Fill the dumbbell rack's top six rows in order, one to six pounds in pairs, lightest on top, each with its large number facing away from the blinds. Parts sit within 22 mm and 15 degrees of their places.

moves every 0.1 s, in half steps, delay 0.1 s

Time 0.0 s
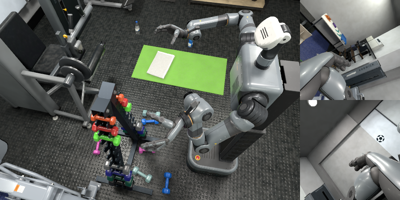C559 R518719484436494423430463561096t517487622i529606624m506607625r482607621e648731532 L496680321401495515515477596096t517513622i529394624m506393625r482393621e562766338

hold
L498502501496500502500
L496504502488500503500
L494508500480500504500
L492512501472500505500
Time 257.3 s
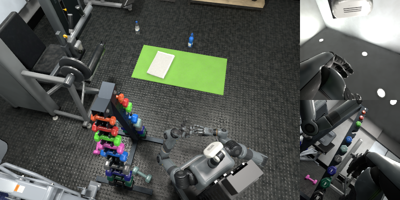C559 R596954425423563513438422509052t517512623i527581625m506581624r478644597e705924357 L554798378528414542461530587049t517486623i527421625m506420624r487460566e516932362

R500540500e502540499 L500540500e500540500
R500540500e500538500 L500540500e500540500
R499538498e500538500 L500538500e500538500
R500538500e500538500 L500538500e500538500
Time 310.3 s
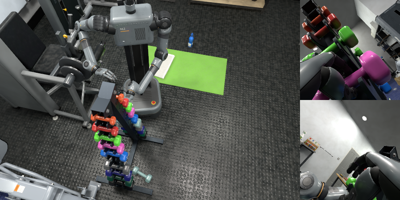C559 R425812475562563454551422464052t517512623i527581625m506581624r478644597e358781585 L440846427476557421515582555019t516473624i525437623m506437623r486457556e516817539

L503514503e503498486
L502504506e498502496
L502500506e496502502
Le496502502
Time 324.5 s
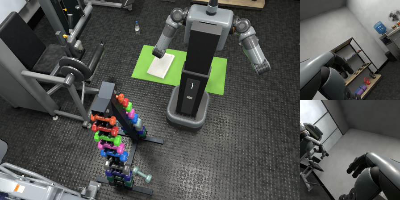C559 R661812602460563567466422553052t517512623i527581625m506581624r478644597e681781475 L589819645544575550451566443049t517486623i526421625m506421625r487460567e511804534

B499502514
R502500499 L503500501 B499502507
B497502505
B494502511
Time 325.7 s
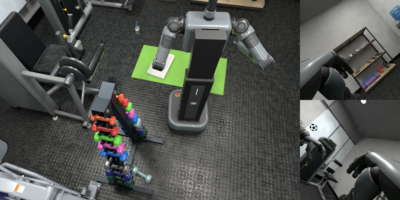C559 R638812602444563554453422542052t517512623i527581625m506581624r478644597e691781485 L556820624529575559468566432049t517486623i526421625m506421625r487460567e511804496

L499498498 B467497590
B465497594
B464496595
B463496594
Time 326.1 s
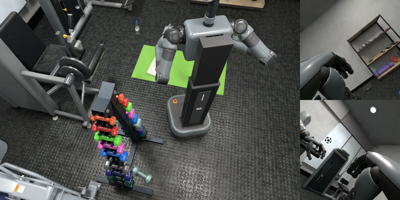C559 R619812598434563541446422532052t517512623i527581625m506581624r478644597e695781493 L535820602516575564482566427049t517486623i526421625m506421625r487460567e516804472

B464496594
B464496590
B464496588
B466496582
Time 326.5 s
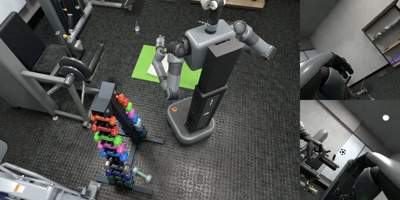C559 R596812586425563521439422515052t517512623i527581625m506581624r478644597e699781508 L514819566497575566504566425049t517486623i526421625m506421625r487460567e536804432

B468496578
B470496572
R501500502 B472496565
B475497555
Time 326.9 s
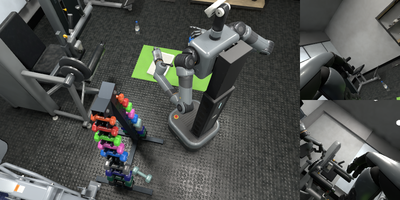C559 R582812573422563504437422501052t517512623i527581625m506581624r478644597e699781520 L506819535483575564520566428049t517486623i526421625m506421625r487460567e556804409

R501500502 L501500502 B479497546
B482497538
B486498531
R501500502 B489498521
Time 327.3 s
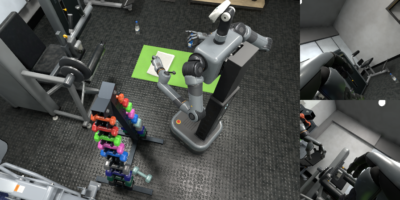C559 R576812564422563494438422494052t517512623i527581625m506581624r478644597e698781525 L505819518475575562529566431049t517486623i526421625m506421625r487460567e568804400

L501500502 B494498513
R501500502
L499502503
R499502503 L497502503
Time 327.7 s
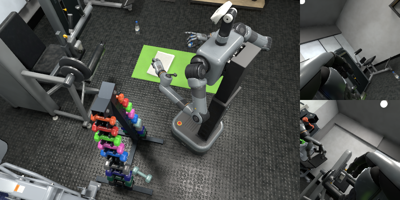C559 R575812562423563492438422492052t517512623i527581625m506581624r478644597e698781526 L505819514473575561531566432049t517486623i526421625m506421625r487460567e574804396

hold
hold
hold
hold
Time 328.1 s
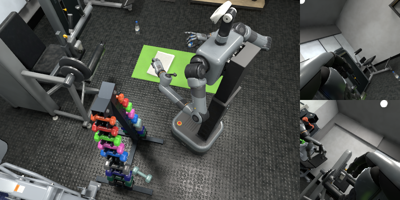C559 R575812562423563492438422492052t517512623i527581625m506581624r478644597e698781526 L505819514473575561531566432049t517486623i526421625m506421625r487460567e573804397

hold
B500500500
R500504500 L500504500
R500510500e500512500 L500510500e500512500
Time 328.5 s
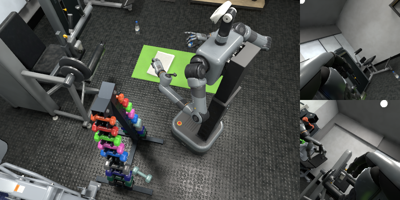C559 R574812562423563492438422492052t517512623i527581625m506581624r478644597e698781526 L505820514473575561531566432049t517486623i526421625m506421625r487460567e573804396

R500518500e500520500 L500518500e500522500
R500526500e500528500 L500526500e502530499
R500534500e500534500 L500534500e500534500
R500542500e500540500 L500542500e500540500
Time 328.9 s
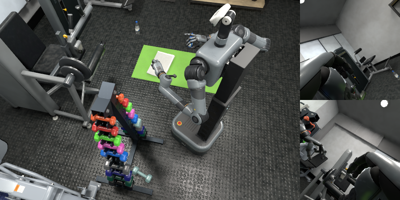C559 R575817562423563492438422492052t517512623i527581625m506581624r478644597e698785526 L505824514473575561531566432049t517486623i526421625m506421625r487460567e573808397

R500546500e498544501 L500548500e499540498
R500550500e497546499 L500552500e497540497
R500548500e497544499 L500546500e497540497
R500542500e500542500 L500542500e500540500
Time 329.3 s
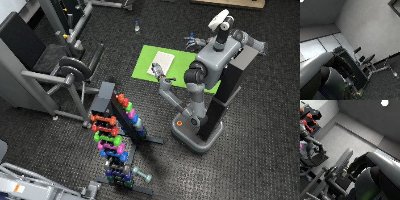C559 R575829562423563492438422492052t517512623i527581625m506581624r478644597e698797526 L505836514473575561531566432049t517486623i526421625m506421625r487460567e573819396

R500538500e500540500 L500540500e502540499
R500538500e500538500 L500540500e500540500
R500540500e501538502 L500538500e500540500
R500540500e500540500 L500538500e500540500
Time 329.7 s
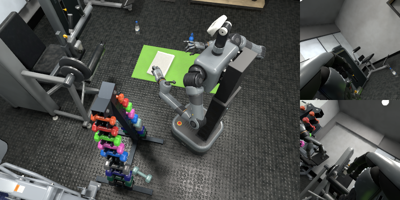C559 R575837562423563492438422492052t517512623i527581625m506581624r478644597e698805526 L505845514473575561531566432049t517486623i526421625m506421625r487460567e573827396

R499538498e500540500 L500540500e502540499
R500538500e500540500 L500540500e502540499
R500538500e501538502 L500536500e502540499
R500542500e500540500 L500540500e499540498
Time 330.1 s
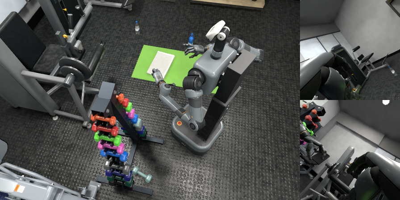C559 R575845562423563492438422492052t517512623i527581625m506581624r478644597e698812526 L505852514473575561531566432049t517486623i526421625m506421625r487460567e573834396

R500542500e500542500 L500542500e499540498
R500540500e500540500 L500542500e502540499
R500538500e500538500 L499538498e502540499
R500538500e500538500 L500538500e502540499
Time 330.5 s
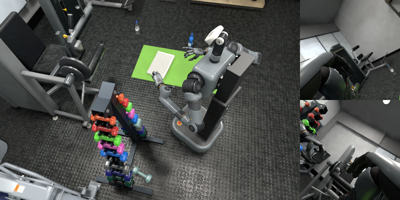C559 R575854562423563492438422492052t517512623i527581625m506581624r478644597e698821526 L505861514473575561531566432049t517486623i526421625m506421625r487460567e573843396

R500538500e500540500 L500538500e500540500
R500542500e500542500 L500542500e500540500
R500540500e500540500 L500540500e500540500
R500538500e500540500 L500540500e500540500
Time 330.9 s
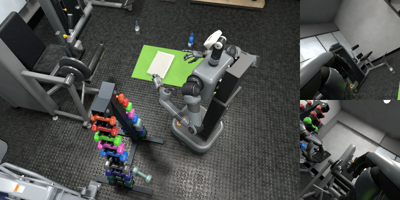C559 R575863562423563492438422492052t517512623i527581625m506581624r478644597e698831526 L505871514473575561531566432049t517486623i526421625m506421625r487460567e573853396

R500538500e500538500 L500538500e500540500
R500542500e500540500 L500542500e500540500
R500540500e500540500 L500540500e500540500
R500538500e500540500 L500538500e500540500
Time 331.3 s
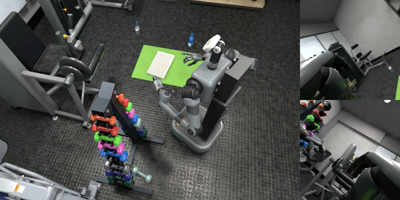C559 R575872562423563492438422492052t517512623i527581625m506581624r478644597e698840526 L505879514473575561531566432049t517486623i526421625m506421625r487460567e573862396

R500540500e500540500 L500538500e500540500
R500538500e500540500 L500538500e502540499
R500538500e500538500 L500540500e502540499
R500540500e500538500 L500540500e500540500
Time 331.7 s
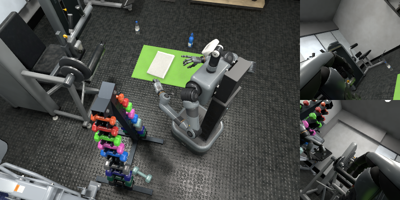C559 R575879562423563492438422492052t517512623i527581625m506581624r478644597e698846526 L505886514473575561531566432049t517486623i526421625m506421625r487460567e573868396

R500540500e500538500 L502540499e500540500
R500538500e500540500 L500540500e500540500
R500536500e503538501 L500536500e500540500
R500530500e503536501 L500530500e503542503
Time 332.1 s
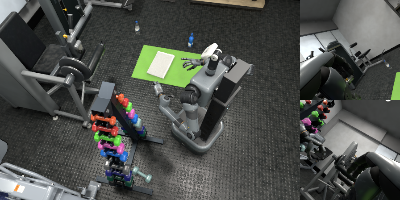C559 R575889562423563492438422492052t517512623i527581625m506581624r478644597e698857526 L505896514473575561531566432049t517486623i526421625m506421625r487460567e573879396

R500522500e503528501 L500522500e505536502
R500514500e503516501 L499514498e503520501
hold
L500502500
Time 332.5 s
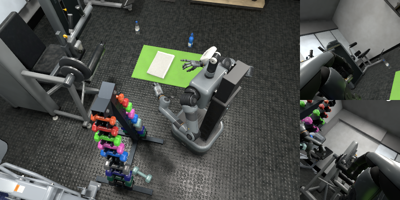C559 R575892562423563492438422492052t517512623i527581625m506581624r478644597e698861527 L505899514473575561531566432049t517486623i526421625m506421625r487460567e574884397

hold
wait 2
R500504500 L500504500
R500512500e499512498 L500510500e500510500
R500520500e499520498 L500518500e500522500
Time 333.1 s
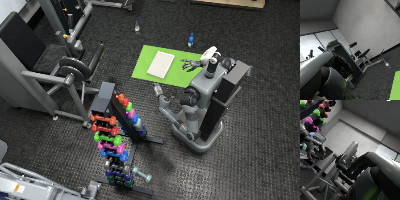C559 R575893562423563492438422492052t517512623i527581625m506581624r478644597e698862526 L505900514473575561531566432049t517486623i526421625m506421625r487460567e573885397

R500526500e502528499 L500526500e500530500
R500532500e500532500 L500534500e500534500
R500540500e500538500 L500540500e500538500
R500548500e499544498 L500548500e497540499
